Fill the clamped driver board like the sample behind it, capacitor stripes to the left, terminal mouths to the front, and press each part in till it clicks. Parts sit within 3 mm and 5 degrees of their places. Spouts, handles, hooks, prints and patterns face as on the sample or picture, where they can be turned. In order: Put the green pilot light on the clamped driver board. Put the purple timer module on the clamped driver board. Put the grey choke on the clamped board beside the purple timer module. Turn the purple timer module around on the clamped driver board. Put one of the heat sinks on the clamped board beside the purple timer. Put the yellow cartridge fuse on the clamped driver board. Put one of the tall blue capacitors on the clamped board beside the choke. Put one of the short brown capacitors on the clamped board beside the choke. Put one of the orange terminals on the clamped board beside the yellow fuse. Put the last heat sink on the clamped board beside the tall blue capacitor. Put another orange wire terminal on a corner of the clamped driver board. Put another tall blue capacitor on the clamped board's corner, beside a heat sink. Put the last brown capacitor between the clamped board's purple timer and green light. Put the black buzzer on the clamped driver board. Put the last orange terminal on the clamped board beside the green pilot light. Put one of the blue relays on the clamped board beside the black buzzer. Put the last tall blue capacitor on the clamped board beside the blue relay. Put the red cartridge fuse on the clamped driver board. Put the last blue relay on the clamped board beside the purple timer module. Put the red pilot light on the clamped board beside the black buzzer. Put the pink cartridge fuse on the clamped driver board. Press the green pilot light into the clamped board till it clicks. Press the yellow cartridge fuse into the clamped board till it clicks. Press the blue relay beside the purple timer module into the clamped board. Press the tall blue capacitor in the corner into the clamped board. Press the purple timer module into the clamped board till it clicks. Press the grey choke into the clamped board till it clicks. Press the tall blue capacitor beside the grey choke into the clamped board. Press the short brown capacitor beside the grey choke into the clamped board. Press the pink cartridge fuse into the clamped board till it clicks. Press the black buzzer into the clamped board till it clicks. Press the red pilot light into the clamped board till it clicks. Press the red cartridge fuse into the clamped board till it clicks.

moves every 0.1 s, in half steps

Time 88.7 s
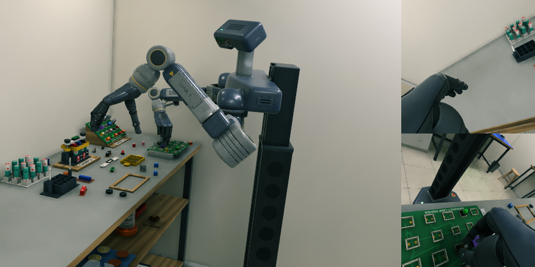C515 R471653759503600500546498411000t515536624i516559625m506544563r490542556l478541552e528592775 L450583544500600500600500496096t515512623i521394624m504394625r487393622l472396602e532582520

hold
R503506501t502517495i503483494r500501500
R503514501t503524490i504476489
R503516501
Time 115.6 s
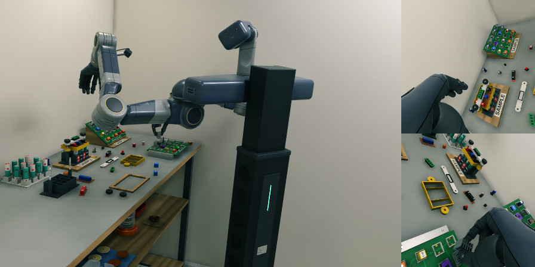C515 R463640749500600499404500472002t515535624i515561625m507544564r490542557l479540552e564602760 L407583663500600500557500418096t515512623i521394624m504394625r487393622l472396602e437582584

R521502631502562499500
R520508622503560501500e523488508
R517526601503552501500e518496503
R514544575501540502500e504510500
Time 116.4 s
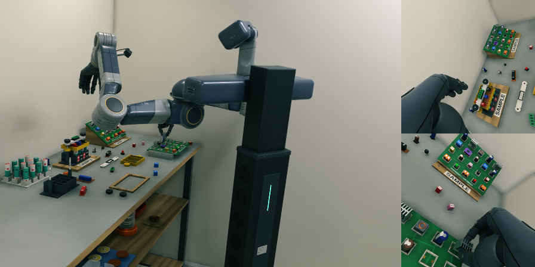C515 R468650781500600500404500527003t515535624i515561625m507545563r490542556l478541551e570603761 L407584663500600500557500418096t515512623i521394624m504394625r487393622l472396602e437582584

R502498499501500502500
hold
hold
R505504497501502502500
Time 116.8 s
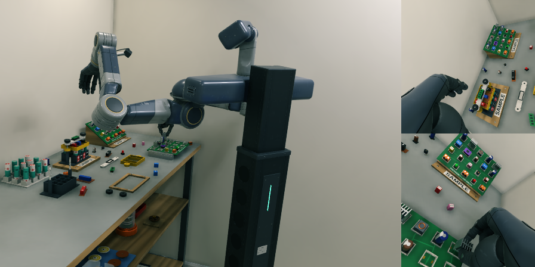C515 R468650781500600500404500527003t515535624i515561625m507545563r490542556l478541551e570603761 L407583663500600500557500418096t515512623i521394624m504394625r487393622l472396602e437582584

R506508494499504503500
R507510496
R504510500
R502510499
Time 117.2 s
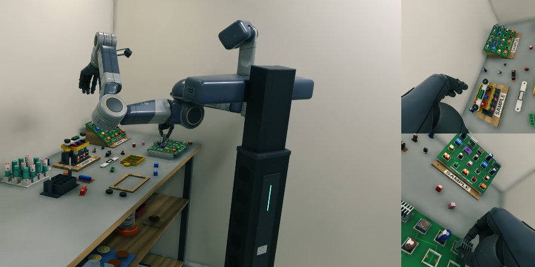C515 R469652781499600500404499528003t515535624i515561625m507545563r490542556l478541551e571605761 L407583663500600500557500418096t515512623i521394624m504394625r487393622l472396602e437582584

R502506499
R503502498
hold
hold
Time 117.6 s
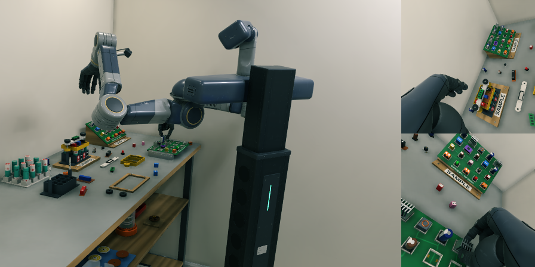C515 R468653781499600500404499528003t515535624i515561625m507545563r490542556l478541551e571605760 L407583663500600500557500418096t515512623i521394624m504394625r487393622l472396602e437582584

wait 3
R503500498
hold
hold
R502510499t503518494i503481493m500500501
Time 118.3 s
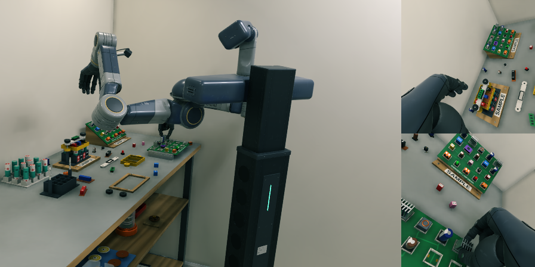C515 R469653781499600500404499528003t515535624i515561625m507545563r490542556l478541551e572605760 L407583663500600500557500418096t515512623i521394624m504394625r487393622l472396602e437582584

R502518499t505528488i506471487l500500501
R503524498t505532485i506469484r500501500
R503530498l501500500
R503532498t504532485l501500499
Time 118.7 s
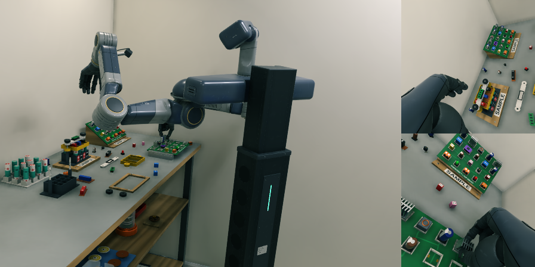C515 R468654781497600500404497529001t515536624i516560625m507545563r490543557l478541552e571606760 L408583662500600500557500418096t515512623i521394624m504394625r487393622l472396602e437582584

R503532498m500500499
R503532498
hold
hold
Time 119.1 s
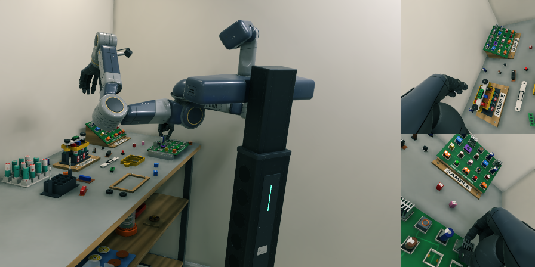C515 R468654781497600500404497529002t515535624i516559625m507545562r490543556l478541551e571607760 L408583663500600500557500418096t515512623i521394624m504394625r487393622l472396602e437582584

R503510498t502517494i502484494
R503496498t501500500i500499500e502486503
R503494498t500498500i500501500e502488503
Rt500498500i500502500
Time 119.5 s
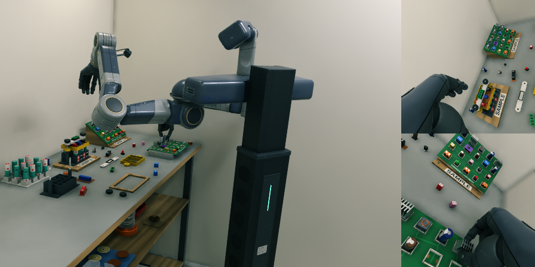C515 R468654781499600500404499528005t515533624i516561625m507545562r490543556l478541551e571605761 L407584663500600500557500418096t515512623i521394624m504394625r487393622l472396602e437582584

Rt500498500i500503500
R503494498t500495500i500504500m500500502r500499502l500499501
R502486499i500505500m500500504r500498504l501497503
R503476501i500503500m499500507r500499503l500498505
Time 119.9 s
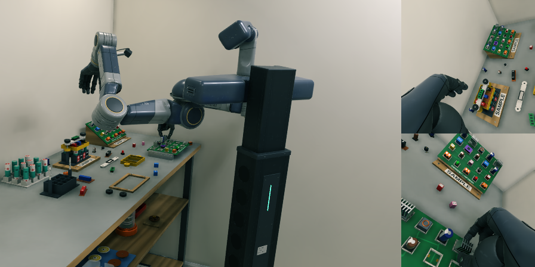C515 R469652781499600500404499528011t514529624i516566625m507544564r490542558l478540552e571604761 L407583663500600500557500418096t515512623i521394624m504394625r487393622l472396602e437582584

R511470503503504501500i499500500r500497504
R525470507504512500500m500500504r500498504l500500502
R550482515507522496500l501500502
R577494525512532493500m500500502r500500502
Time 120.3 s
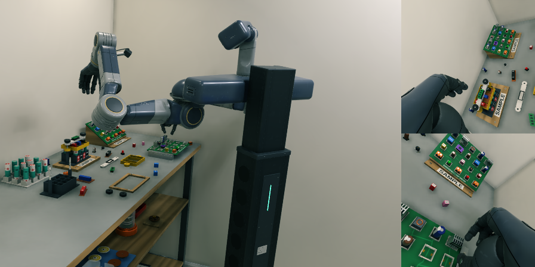C515 R474647783500600503407499537013t514528624i515567625m507544570r490539563l478539556e576602762 L407583663500600500557500418096t515512623i521394624m504394625r487393622l472396602e437582584

R597500532514540492500m500500502r500500502l501500502e566480506
R603500535513544490500m500500502
R593504532512542489500m500500502r500501501l500500502
R572510525510534490500m500500502r500501501
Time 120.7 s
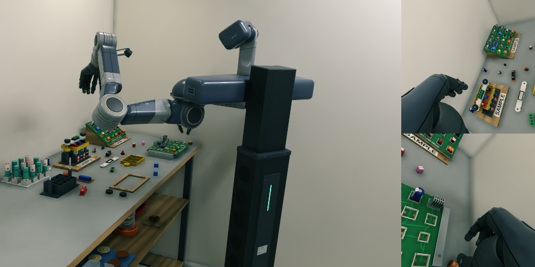C515 R495647790509599512423500563013t514528624i515566625m507544572r490539565l479539559e590598763 L407583663500600500557500418096t515512623i521394624m504394625r487393622l472396602e437582584

R543528514506520494500
R520546507502510496500e505516497
R508542502
R504526500
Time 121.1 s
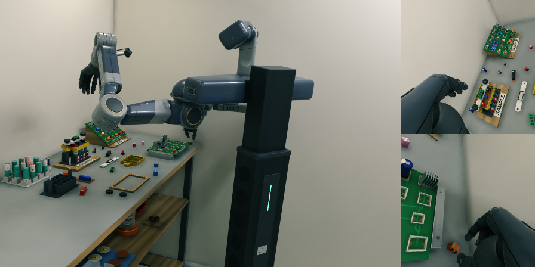C515 R501655793514598513430500571012t514528624i515566625m507544574r490540566l478539559e592601762 L407583663500600500557500418096t515512623i521394624m504394625r487393622l472396602e437582584

R501512497
R502502499
hold
hold
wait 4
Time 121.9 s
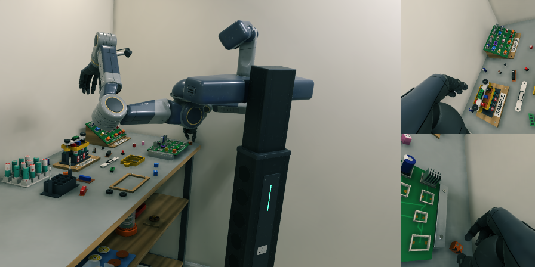C515 R501657792514598513429500571012t514528624i515566625m507544574r490540566l478539559e592602762 L407583663500600500557500418096t515512623i521394624m504394625r487393622l472396602e437582584

R500504500
R499510498
R499516498
R501516497
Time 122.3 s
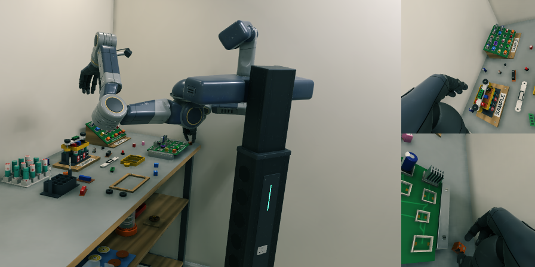C515 R500659793514598513430500571012t514528624i515566625m507544574r490540566l478539559e591603762 L407583663500600500557500418096t515512623i521394624m504394625r487393622l472396602e437582584

R501512497
R502506499501500502500
hold
hold
R502500499
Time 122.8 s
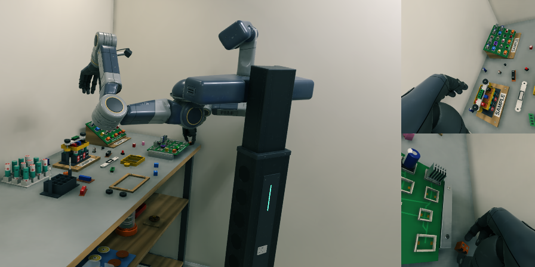C515 R500661792513598514429499571012t514528624i515566625m507544574r490540566l478539559e591605761 L407583663500600500557500418096t515512623i521394624m504394625r487393622l472396602e437582584

hold
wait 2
Rt501505500i501496500
R503500498
Rt500505500i500496500
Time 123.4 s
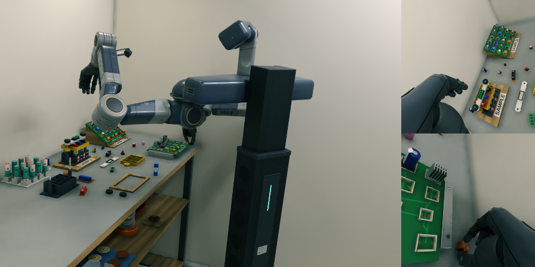C515 R500661792513598514429500571007t515532624i516563625m507544574r490540566l478539559e591605761 L407583663500600500557500418096t515512623i521394624m504394625r487393622l472396602e437582584

Rt500504500i500496500
Rt500504500i500496500
Rt500504500i500496500
R503492501t500502499i500498499
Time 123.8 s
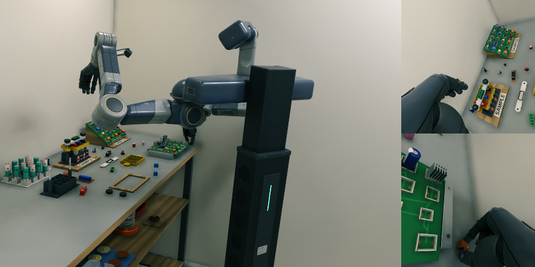C515 R500661792513598514430500571003t515534625i515561626m507544574r490540566l478539559e591605761 L407583663500600500557500418096t515512623i521394624m504394625r487393622l472396602e437582584

R502482499t501506498i501494498m500500498r500500498l501501498
R501464497500498500500t501510496i502490496m500500497r500500497
R500448493500494500500m500500497r500500497l501500497e501468506
R496450477500482500500t501510497m500500497r500500497l500500498
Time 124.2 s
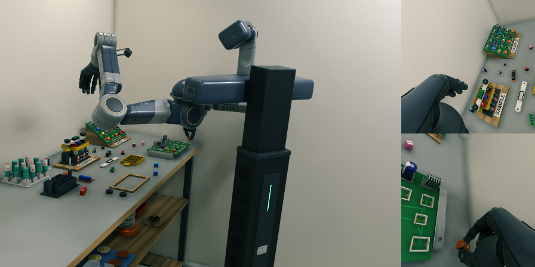C515 R500652791513598514427499568002t515535624i516559625m507544571r490540563l479539557e592601762 L407583663500600500557500418096t515512623i521394624m504394625r487393622l472396602e437582584

R488460456500466500500m500500497r500500497l500500498
R483478438500450500500m500500497r500500497l500500498
R479492431500442500500m500500497r500500497l501501498
R482502441498452501500e506500499
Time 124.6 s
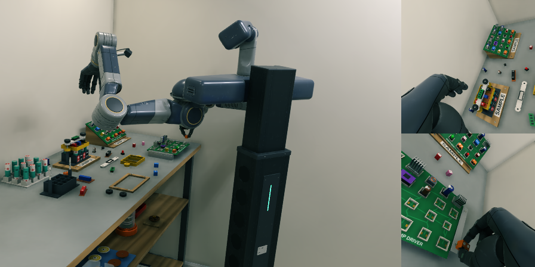C515 R495649778507598518407500537002t515535624i516559625m507544567r490540559l479540554e595599762 L407583663500600500557500418096t515512623i521394624m504394625r487393622l472396602e437582584

R489504458498466501500m500500497r500501497l500501498
R496512477500482500500
R499518491500494500500m500500497l500500498
R501512497
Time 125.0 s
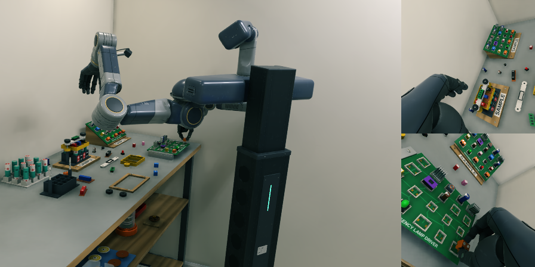C515 R494651774505598519403500526002t515535624i516560625m507544564r490541557l479541552e595600762 L407583663500600500557500418096t515512623i521394624m504394625r487393622l472396602e437582584

Rm500501498r500501499l500501499
hold
hold
R504504500501506502500r499502499
R506510499502510503500
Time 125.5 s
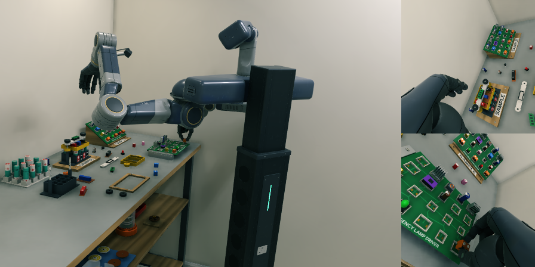C515 R494652774504598519404499529002t515535624i516560625m507545562r490543556l478542551e596601761 L407583663500600500557500418096t515512623i521394624m504394625r487393622l472396602e437582584

R506512499
R504510500
R503508501
R502506499
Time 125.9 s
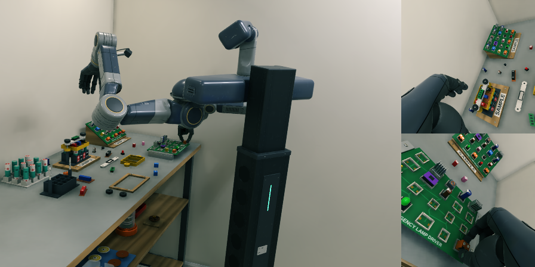C515 R495655774504598519405498530002t515535624i516560625m507545562r490543556l478542551e596603761 L407583663500600500557500418096t515512623i521394624m504394625r487393622l472396602e437582584

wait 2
R503500498
hold
R502506499t503518494i503483494m500499501r500500501
R502514499t504528488i505473488m500499502l500500501
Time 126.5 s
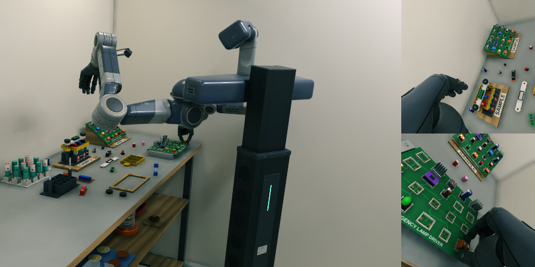C515 R495655774504598519405498530001t515536624i516559625m507545563r490543556l478542551e596603761 L407583663500600500557500418096t515512623i521394624m504394625r487393622l472396602e437582584

R502520499t504531485i505470485m500500501
R503526498t505531485
R503530501r500500499l501500499
R503530501t505530486i506470485m500500499e497506499
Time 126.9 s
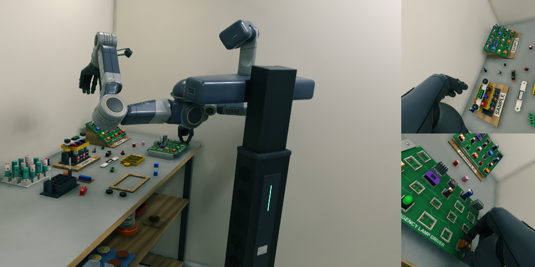C515 R494656774503598520405497530000t514537623i516559624m507545563r490543557l478542552e596604760 L408583662500600500557500418096t515512623i521394624m504394625r487393622l472396602e437582584

R503530501
hold
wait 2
Lm500501500
Li498500500m500515500r500508501l500501501
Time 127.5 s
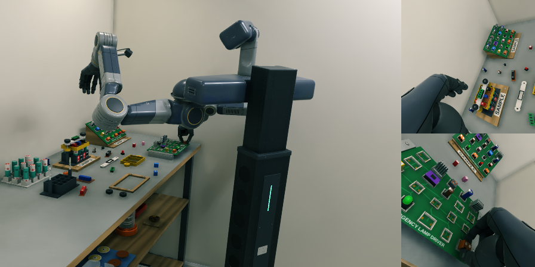C515 R494656774503598520405496530000t513536623i516558624m507545563r490543556l478542551e596604761 L408583662500600500557500418096t515512623i521394624m504395625r488393622l472396602e437582584

Li496500500m500547485r500538496l502520507
Li495500500m501554465r502562471l505552498
Lm502540454r502552450l507561471
Li498500500m502516466r503524452l505539452
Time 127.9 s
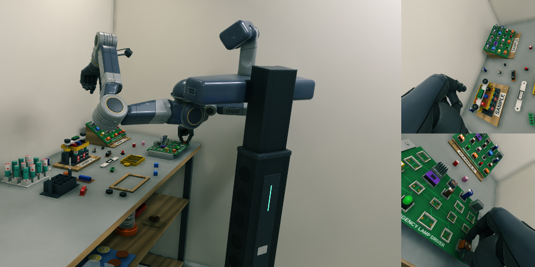C515 R494656774503598520405496530000t513536623i516558624m507545563r490543556l478542551e596604761 L408583662500600500557500418072t515512623i516396624m505454584r490459582l478458587e437582584

Ll502512463
Lm501501495l500500486
Ll501500498
R503520501t503516494i503484494 L496502505t500492501i500508501m500500499l500499497
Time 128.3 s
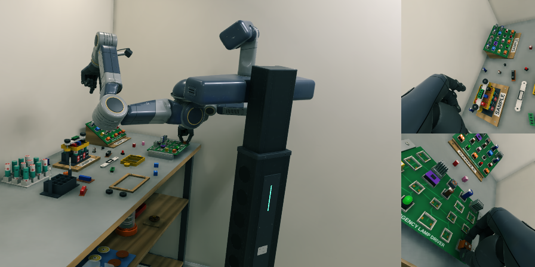C515 R494656774503598520405496530000t513536623i516559624m507545563r490543556l478542551e596604761 L408583662500600500557500418072t515512623i515395624m507456575r490460567l479462562e437582584

R503502501t500501500i500499500 L491504505500498500500t500488502i500511502l500499497
R503494501t500498500i500501500 L476518510500494500500t500487501i500513501
Rt500498500i500502500 L451540515500488500500t500488500i500513500
R503496498t500497500i500503500 L425562518500484500500t500490500i500511500
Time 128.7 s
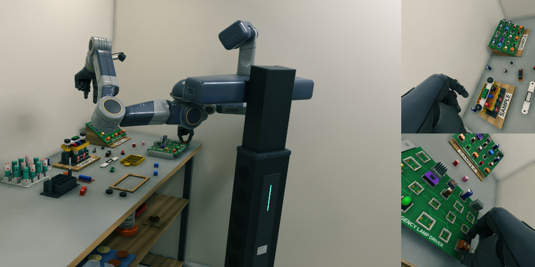C515 R494655774504598519405498530005t514533624i516561625m507545563r490543556l478542551e596603761 L399590665501600500562500421046t515495625i515413625m506456574r490460566l479461560e436584585

R503496498t500497500i500504500e500498500 L402580522500480500500t500489500i500511500e483532526
R502492499e503494501 L386592527501476502500t500489500i500512500e476532535
R503488501t500497500i499501500m500499504r500499502l500499501 L379598531499476503500t500490500i500512500e475532545
R512468497t501497500i500501500m500498507r500498506l501498505 L382598532499476503500t500491500i500512500e475532552
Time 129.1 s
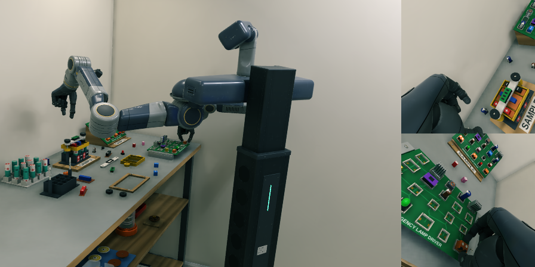C515 R495653774504598519405498530009t514530624i515565625m507544565r490542557l478541552e596602761 L374610671501600500574499433026t515483625i515427626m506456574r490460566l479461560e431591593

R529440495498500501500m499499508r500500505l500499504 L387596529499478503500t500491500i500505500e476532558
R554418489497502502500i500501500r500499503l500499503 L409596523501480502500t500501500e482534552
R583410484494502501500m500501504r500500502l500500502 L437596516501484502500t501486496i502517495m500500499r500500498l500500499e491542540
R605412478494502501500m500500502r500500502 L464594509500490504500t500496500i500502500m499500500r500500499l501500500e498544524
